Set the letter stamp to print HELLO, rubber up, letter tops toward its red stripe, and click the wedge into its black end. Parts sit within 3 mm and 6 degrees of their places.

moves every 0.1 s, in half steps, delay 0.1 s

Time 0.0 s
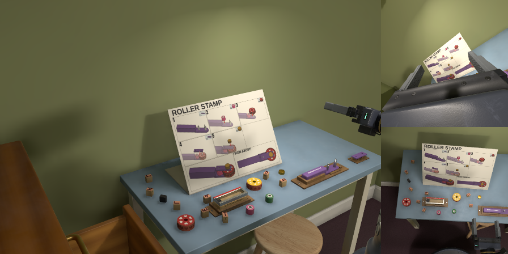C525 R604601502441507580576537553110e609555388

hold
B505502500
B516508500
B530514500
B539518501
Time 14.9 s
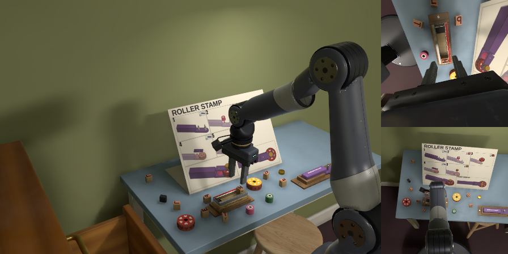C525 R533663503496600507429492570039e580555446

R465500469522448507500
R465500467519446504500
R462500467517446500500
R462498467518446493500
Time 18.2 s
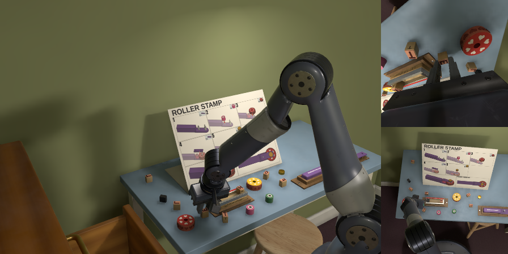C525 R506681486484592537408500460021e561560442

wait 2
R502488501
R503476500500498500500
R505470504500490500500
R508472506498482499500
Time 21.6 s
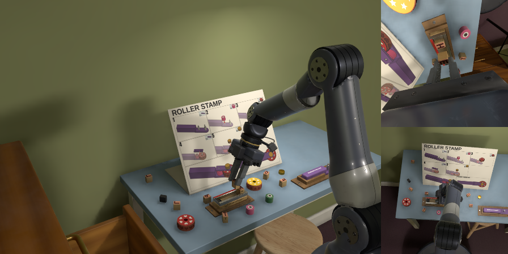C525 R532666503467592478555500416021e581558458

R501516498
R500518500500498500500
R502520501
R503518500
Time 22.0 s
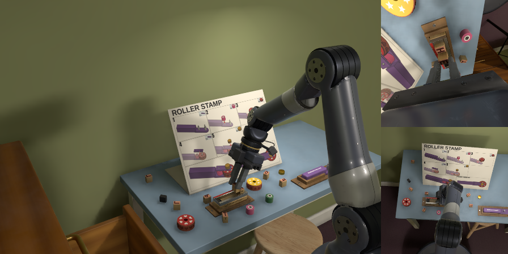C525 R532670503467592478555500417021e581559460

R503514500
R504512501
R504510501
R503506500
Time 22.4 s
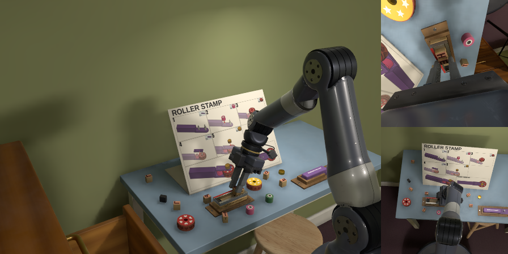C525 R533674503467592478556500417021e580561462

R502504501
hold
hold
hold
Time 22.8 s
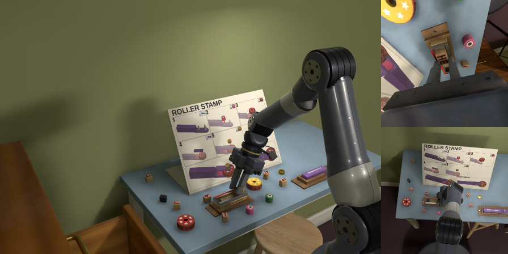C525 R533674503467592478556500417021e579561463

R501500498500500500512
hold
hold
R500498500
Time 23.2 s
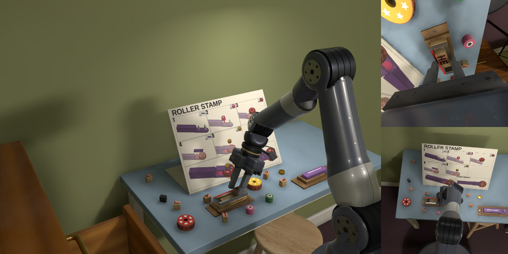C525 R533675503467592478556500417033e579561463

hold
R500490500
R501478498
R491470498503508500500
R480468497504516498506
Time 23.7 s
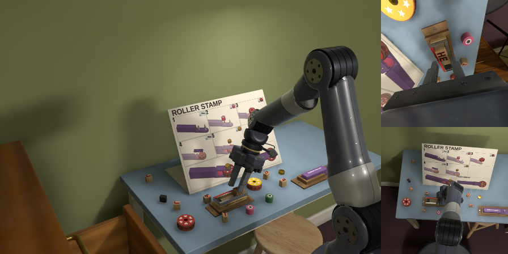C525 R533671503467592478555500416033e580560461

R467468498506524499500
R453470500507532498500
R440474500508538496500
R430478500508542499500
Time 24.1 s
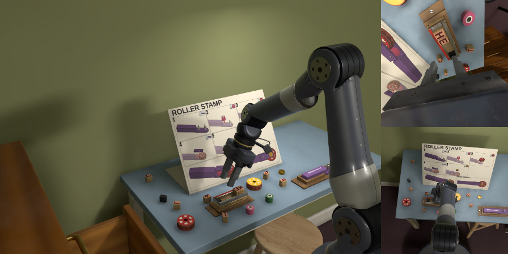C525 R524665503465593490536503407039e580557454

R423480503508544499500
R415482507508546499500
R411486509507548500500
R412490512506548502500
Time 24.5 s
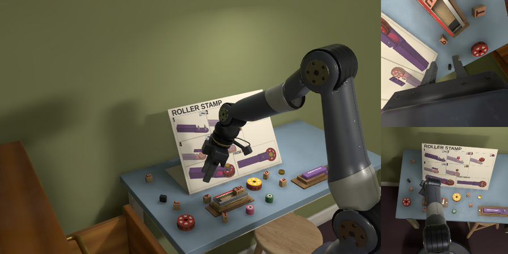C525 R506661504465593507503509400039e575557450

R410494518505548504500
R409498522504550505500
R413504527502550507500
R416508532502550507500
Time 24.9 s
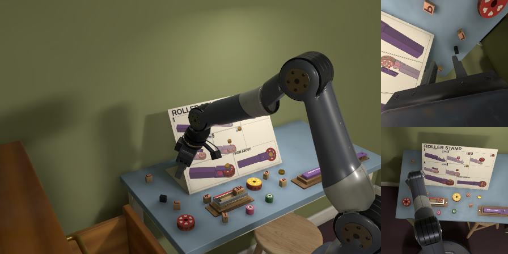C525 R485660508468592523467512406039e564562451

R424510538502548507500
R432514542500548507500
R441518546500546507500
R450522547500542507500
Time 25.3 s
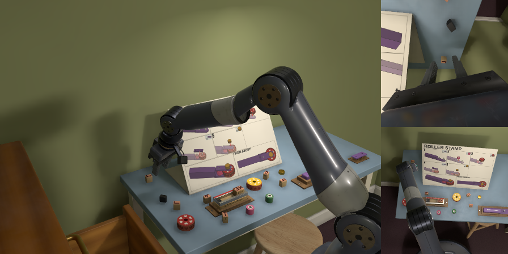C525 R470662515473591532438510422039e550572455

R460528547498538509500
R467534548498532509500
R477538545498526509500
R485538541498520509500
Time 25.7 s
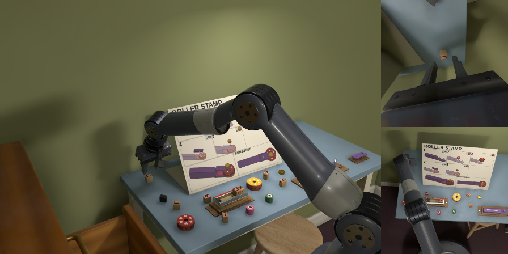C525 R460670527479590538417504445039e539584461

R494528528498512506500
R499518514
R499508504
hold
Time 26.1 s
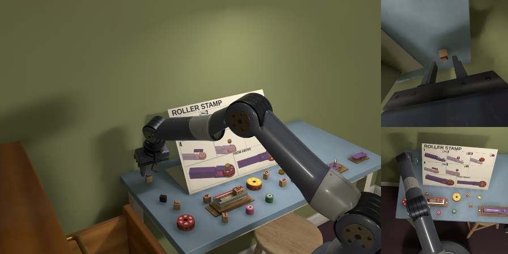C525 R458676532479590538413500452039e536592465

hold
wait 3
R503496500
hold
hold
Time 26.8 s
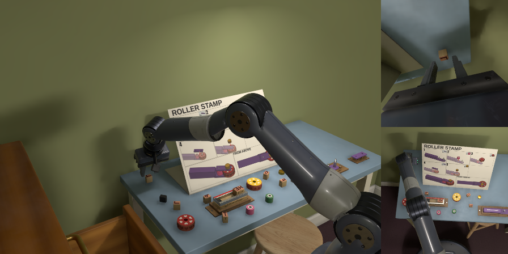C525 R458676532479590539413500451039e536592466

hold
R500506503
R498512506
R497516508
R497518508
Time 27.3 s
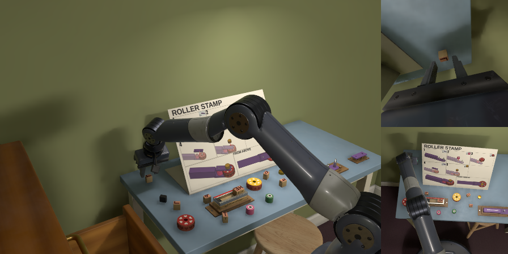C525 R457678533479590539413500451039e535593466

R498514506
R498508506
hold
hold
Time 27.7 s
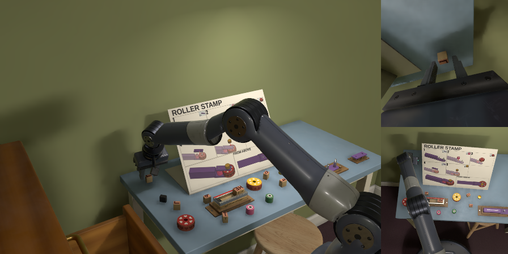C525 R457681535479590539413500451039e534596467

R503498500
R503498500500500500461
hold
hold
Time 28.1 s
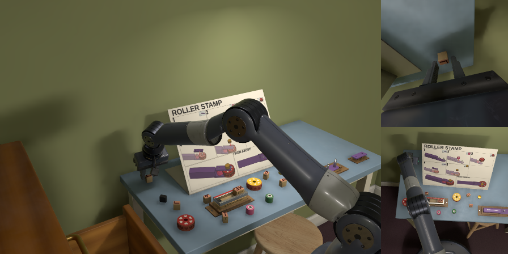C525 R457681535479590539413500451033e534596468

hold
hold
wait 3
R501488498
R502474497500498500500
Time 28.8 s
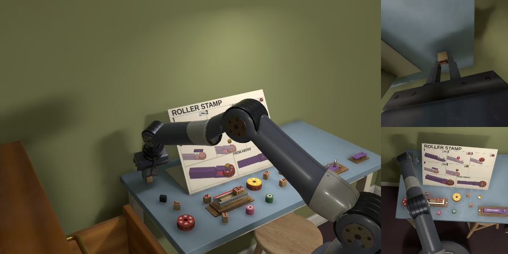C525 R457680535479590538413501451021e534596468

R504462485502492497500
R507458473505486494500
R516454462504478491500
R525452456504472491500
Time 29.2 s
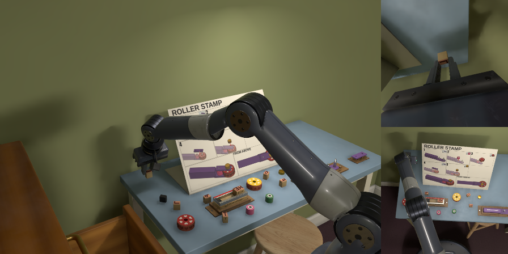C525 R457674532479590539416504446021e536591465

R537452453503466492500
R547454450502460491500
R559462451499458492500
R567470453498456493500
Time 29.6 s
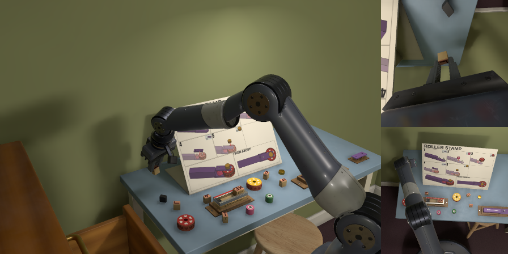C525 R466663520475590535436511424021e544577458

R575476456498452496500
R581482458497450498500
R589488461495450496500
R589494467495452496500
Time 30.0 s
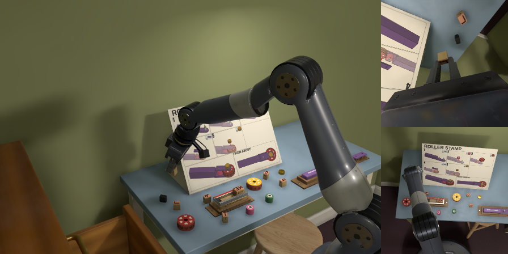C525 R480659511468591525463512408021e559565453

R591500471494452498500
R592504476493452500500
R590508480493450500500
R588510483492450501500
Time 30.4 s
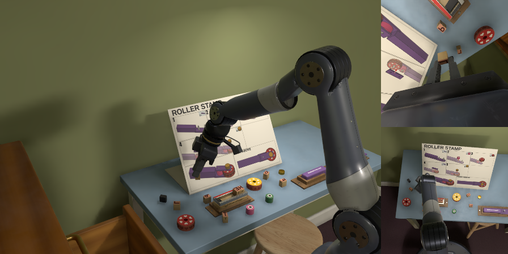C525 R502659504462592507503508400021e572558450

R582514484490454503500
R574514488492456504500
R567516490492458504500
R559516494492464504500
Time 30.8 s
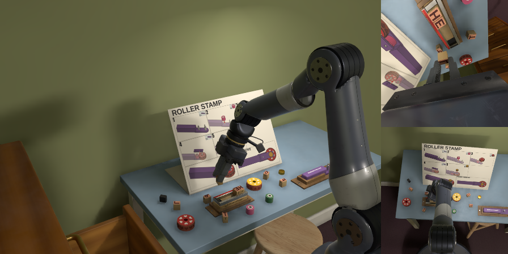C525 R518662501461592490533504406021e579557452

R545516496493472502500
R532514497496478502500
R517508498497486500500
R506502499
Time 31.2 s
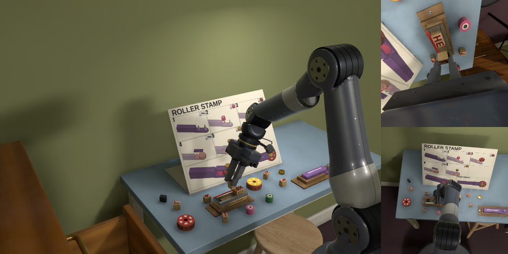C525 R529665500463590476555500416021e581558457

R503500500500500500500
hold
hold
R500502500
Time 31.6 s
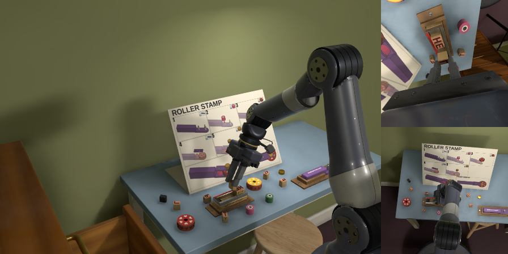C525 R529666500463590476555500417021e581558458

R500508500
R501514498
R501516498
R502518501
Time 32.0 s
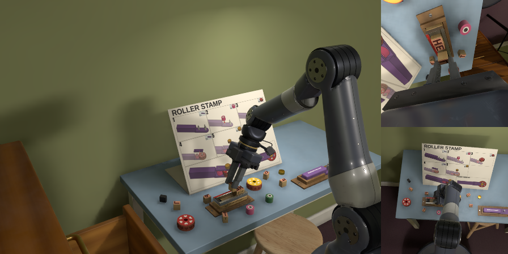C525 R529667500463590476555500417021e580559459

R502518501
R503518500
R503516500
R504512501
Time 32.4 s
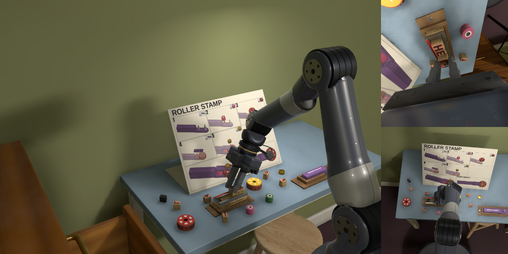C525 R529672500463590476555500417021e579560461

R504508501
R502506501
R502504501
hold
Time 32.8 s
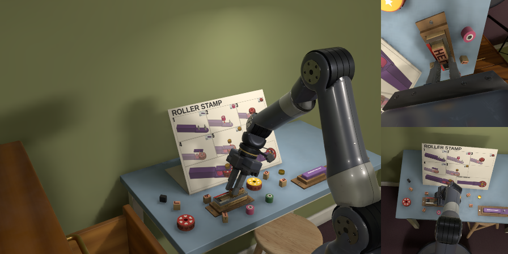C525 R530674501463590476555500417021e579561463

R501500498
R501500498
hold
R502500501500500500512
hold
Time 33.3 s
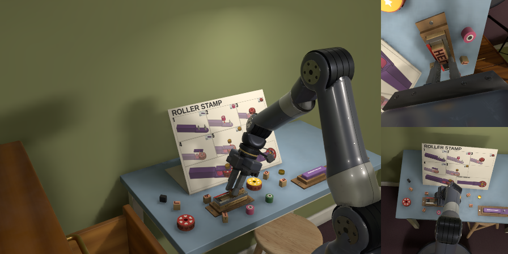C525 R530674501463590476555500417021e579561463

R501498498
R501498498
R501496498
R500484500
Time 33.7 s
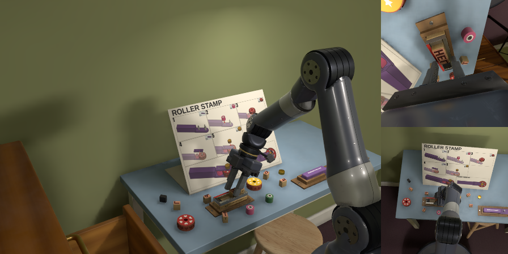C525 R530674501463590476555500417033e579561463

R500470500
R496456499504498501500
R488452496508494499506
R476460492521486496500
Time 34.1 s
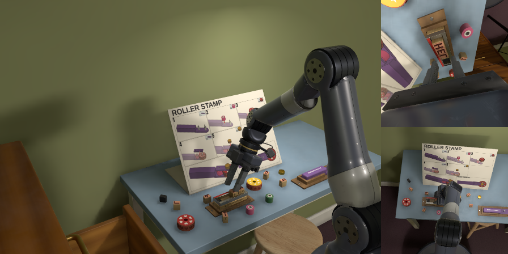C525 R529668501463590477556501417033e580559459

R464478491534480495500
R452492487545474493500
R445500487552470491500
R435498484552464491500
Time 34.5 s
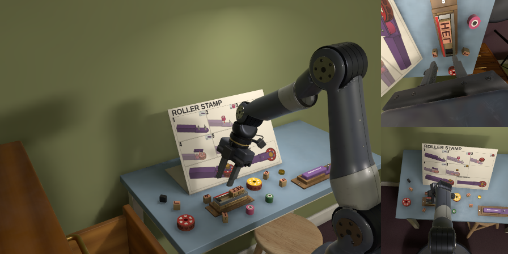C525 R522663499470595494567517428039e580556449

R429498482544458491500
R423500483536454485500
R420502483531452478500
R428506484528458469500
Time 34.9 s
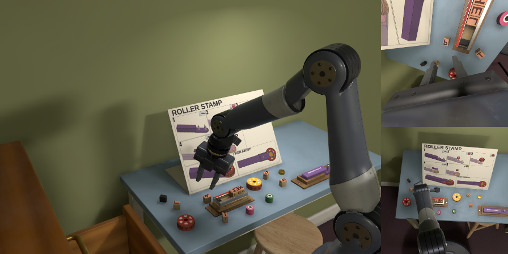C525 R506663495476595518587529461039e573556443

R434514486529464464500
R443528490528468466500
R455538497524474471500
R470542503517484480500
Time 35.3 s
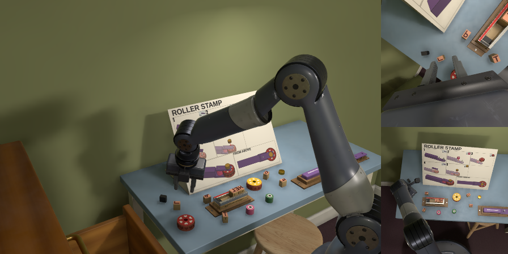C525 R491665492491594532599513489039e557563443

R484540505509490492500
R495530506504496498500
R501516506
R502506504500500500500
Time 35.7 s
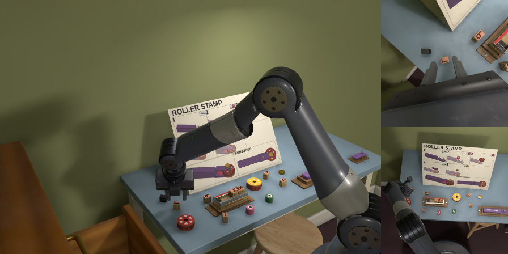C525 R485675493499591542600500501039e547569443

hold
hold
R502504504
R502510507500498500500
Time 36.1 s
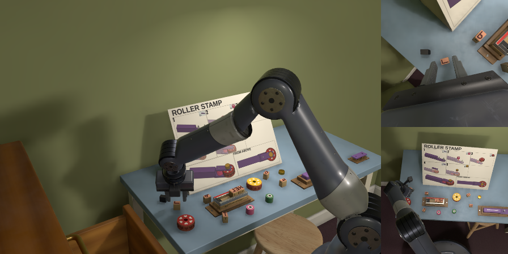C525 R485676493500591542600500501039e547570444

R501516508
R501518508
R501514508
R501508506
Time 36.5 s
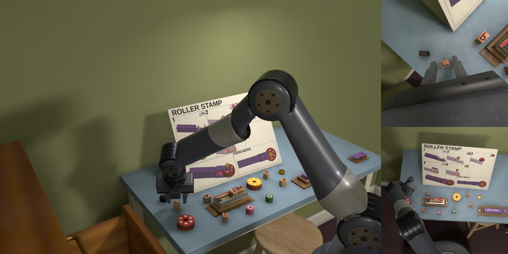C525 R485679495499591542600500502039e545571445

R502504501
hold
hold
R502498501500500500461
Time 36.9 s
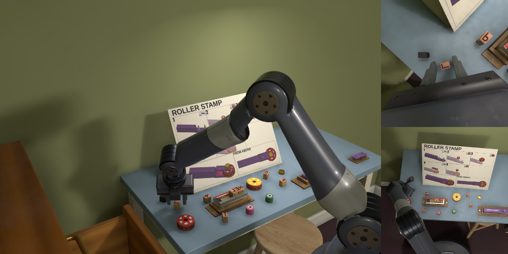C525 R485681496499591542600500502039e544572446

hold
hold
hold
hold
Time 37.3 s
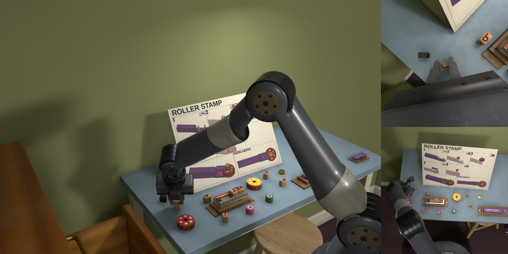C525 R485681496499591542600500502022e544572446

hold
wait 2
R503484500
R503468500499500502500
R503448500499502504500
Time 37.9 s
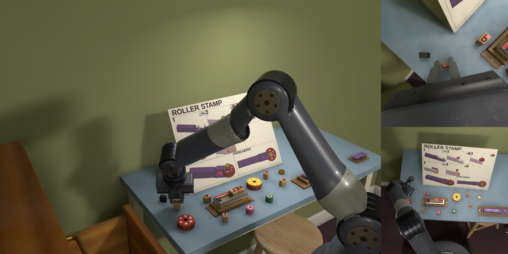C525 R485678496499591542600500502021e545572446

R504434501499508504500
R510432500496520509500
R514440501492532517500
R519460502491544523500
